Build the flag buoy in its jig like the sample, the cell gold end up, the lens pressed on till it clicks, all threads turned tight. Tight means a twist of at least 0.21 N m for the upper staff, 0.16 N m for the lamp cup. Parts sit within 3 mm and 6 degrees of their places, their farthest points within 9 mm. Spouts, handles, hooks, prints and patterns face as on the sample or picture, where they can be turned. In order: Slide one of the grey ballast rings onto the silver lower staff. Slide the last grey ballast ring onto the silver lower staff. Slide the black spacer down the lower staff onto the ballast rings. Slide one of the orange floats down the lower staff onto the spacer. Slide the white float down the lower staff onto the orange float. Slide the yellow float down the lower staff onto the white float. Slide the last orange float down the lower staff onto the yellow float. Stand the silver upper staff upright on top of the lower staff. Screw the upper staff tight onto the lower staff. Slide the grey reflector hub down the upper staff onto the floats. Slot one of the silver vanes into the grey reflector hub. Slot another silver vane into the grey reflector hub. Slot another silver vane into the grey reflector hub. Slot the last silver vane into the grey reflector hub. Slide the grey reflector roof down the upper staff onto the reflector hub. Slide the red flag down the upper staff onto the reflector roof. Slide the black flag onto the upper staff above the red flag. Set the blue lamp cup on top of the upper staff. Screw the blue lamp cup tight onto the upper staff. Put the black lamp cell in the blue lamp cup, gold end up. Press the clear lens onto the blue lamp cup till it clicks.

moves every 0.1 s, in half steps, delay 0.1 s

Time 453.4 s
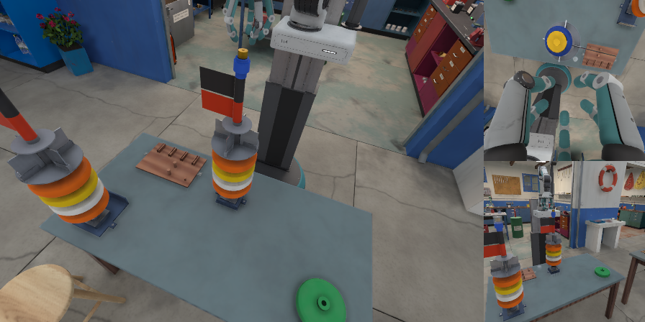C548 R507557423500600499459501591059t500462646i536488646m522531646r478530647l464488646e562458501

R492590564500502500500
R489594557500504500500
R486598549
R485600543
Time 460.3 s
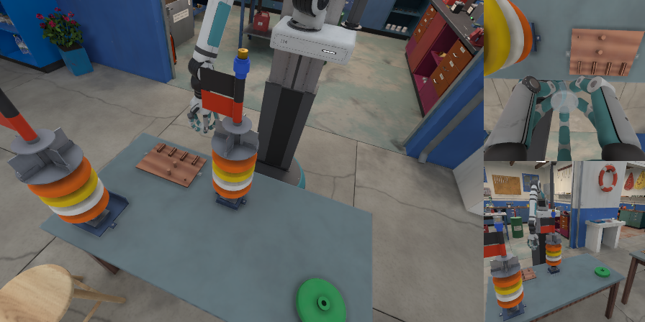C548 R471650437500600500472500596037t500473646i526491646m516522646r485521646l475492646e510500467

R490386506
R493386505
R497386503
R503386501
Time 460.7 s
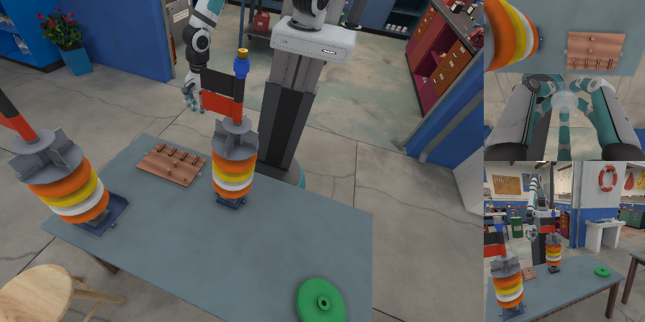C548 R469626438500600500471500596037t500473646i526491646m516522646r485521646l475492646e518484475

R506388500
R511388495
R516388491
R522390486
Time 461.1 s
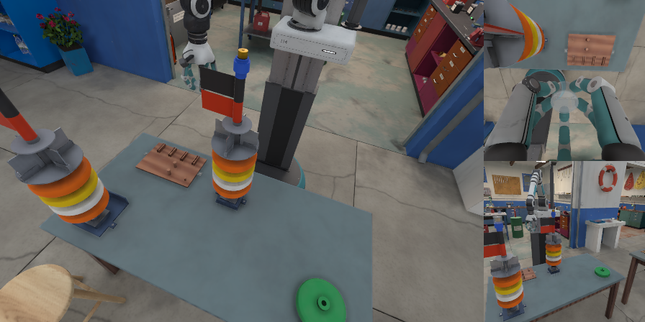C548 R471599437500600500471500596037t500473646i526491646m516522646r485521646l475492646e533470485

R530392479
R537396469
R539400464m488480488r513483490
R544404460
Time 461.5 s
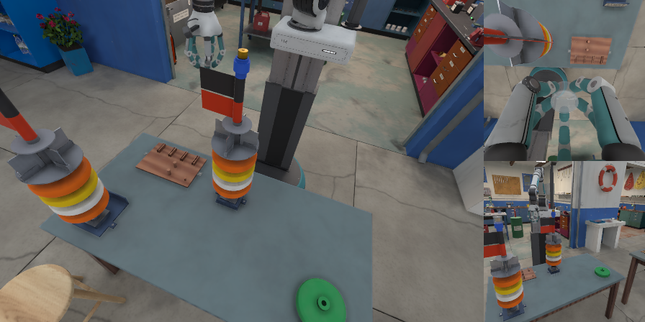C548 R478577431500600500471500596037t500473646i526491646m516522646r485521646l475492646e544463490

R547408457
R549410452
R550414447
R550418443
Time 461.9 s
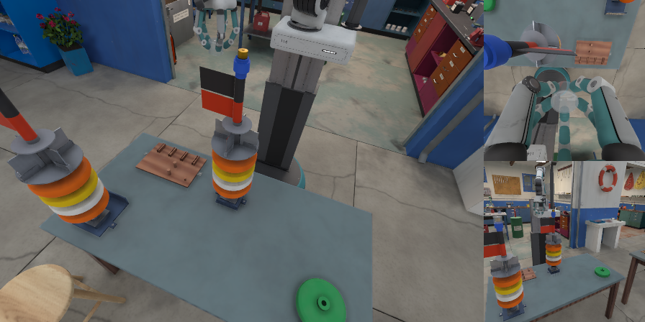C548 R487560422500600500472500596037t500473646i526491646m516522646r485521646l475492646e551461492

R550424438
R552442431
R550460427
R542480435
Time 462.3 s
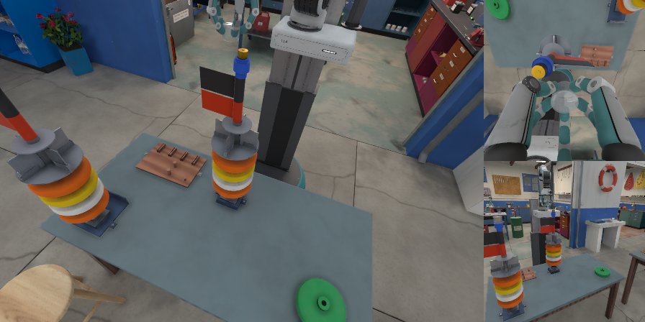C548 R498546407500600500471500596037t500473646i526491646m516522646r485521646l475492646e554461490

R533494449
R522502469
R511500485
R504498494t500517492i480509489l521506489
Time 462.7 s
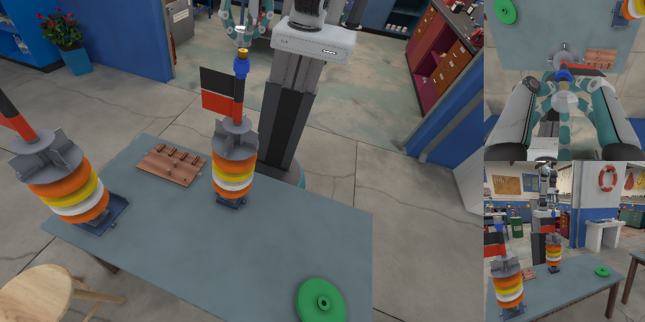C548 R505545397500600500472500596037t500473646i526491646m516522646r485521646l475492646e554463485

hold
hold
R499500503
hold
hold
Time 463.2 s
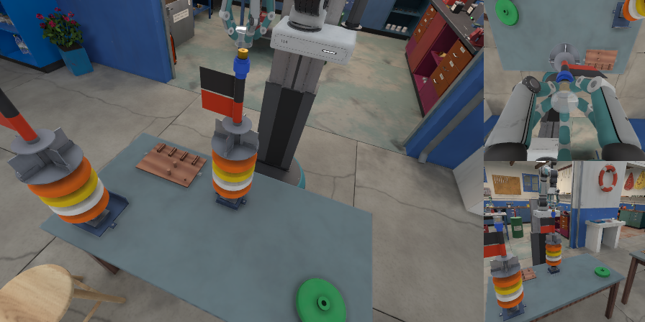C548 R505545396500600500472500596037t500473646i526491646m516522646r485521646l475492646e554463484

R500498504
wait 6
R498498505
hold
hold
hold
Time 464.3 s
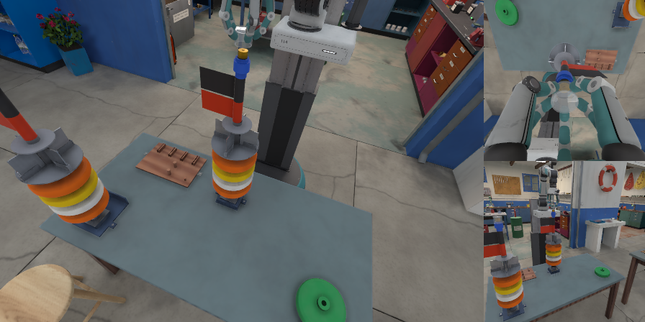C548 R505545397500600500472500596037t500473646i526491646m516522646r485521646l475492646e554463484

R500504504
R500508504
R500508504
R500506504
hold
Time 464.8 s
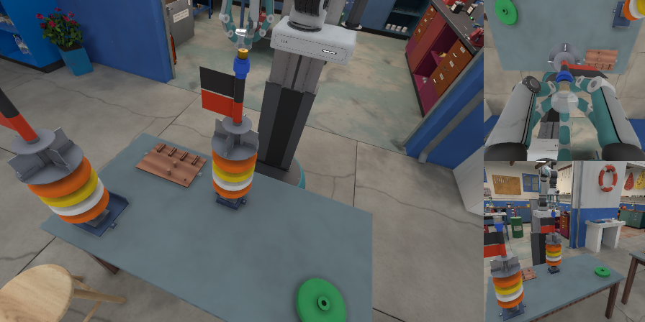C548 R505546397500600500472500596037t500473646i526491646m516522646r485521646l475492646e554463484

hold
hold
R499500503
hold
hold
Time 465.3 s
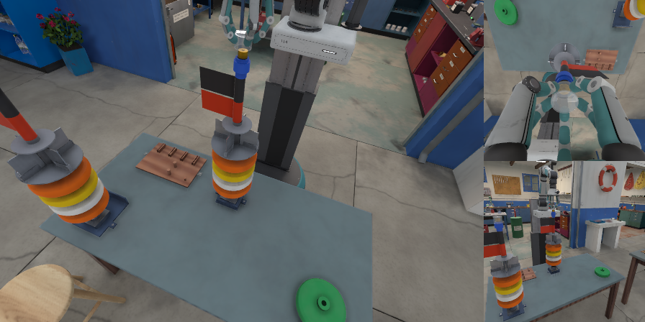C548 R505547397500600500472500596037t500473646i526491646m516522646r485521646l475492646e554463484

hold
R502498506 B501500500
R504498509 B503500500
R506498515 B506499500
R508498518 B509499500
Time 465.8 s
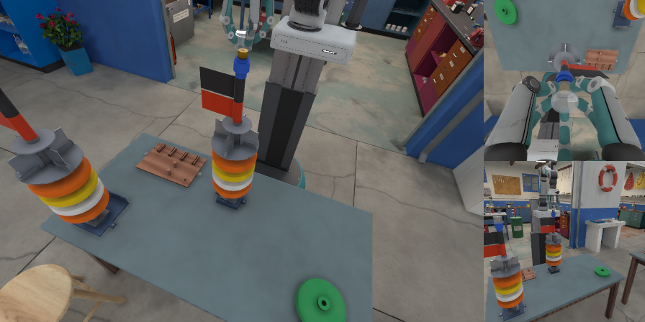C548 R505547397500600500472500596037t500473646i526491646m516522646r485521646l475492646e554463484

R509498522 B512498500
R511498526 B514498500
R513498527 B514498500
R514498529 B514498500
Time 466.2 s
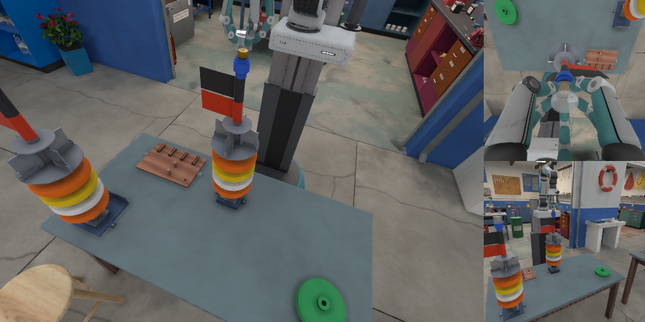C548 R505547397500600500471500596037t500473646i526491646m516522646r485521646l475492646e554461484

R513498527 B513498501
R510498524t501517491i479510488r512483490l521505489 B511499501
R508498518 B509499500
R506496515 B506499500
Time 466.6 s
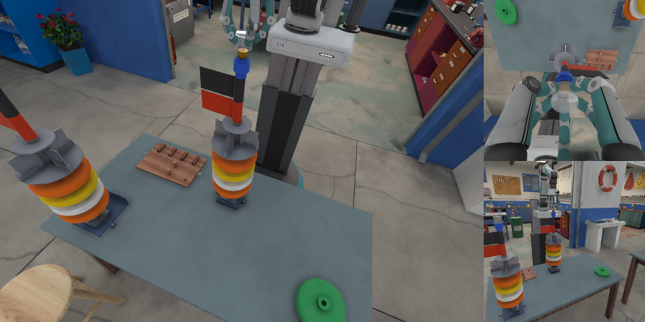C548 R505547397500600500471500596037t500473646i526491646m516522646r485521646l475491646e554459483

hold
hold
hold
hold
